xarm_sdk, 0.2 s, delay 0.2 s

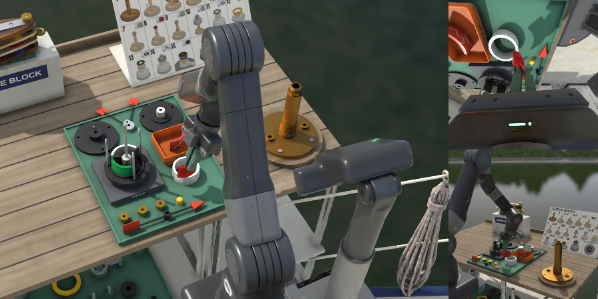R 472 -44 112, -4 34 -94, -99 -11 0, 6. Base. Camera -601 515 1580, 56 -34 -76, -46 -89 6
arm.set_servo_cartesian([471.8, -44.3, 111.8, -179.9, 19.7, -83.4])
arm.set_gripper_position(49)
base.move(0.0, 0.0, 0.0)

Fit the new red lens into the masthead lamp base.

arm.set_servo_cartesian([527.5, 24.4, 192.9, -179.9, 20.1, -49.9])
arm.set_gripper_position(30)
base.move(0.0, -0.1, 0.0)
